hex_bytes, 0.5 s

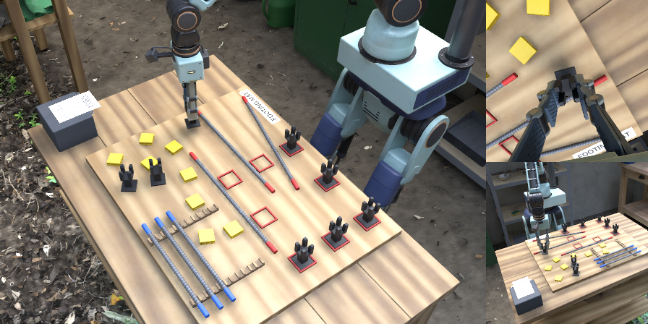R -131 952 1066, -1 100 0, -28 0 96, 27. Base. Camera 1893, 0 73 68, 100 0 0

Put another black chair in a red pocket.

4B43C976F80B7EE5E3FF4800800800
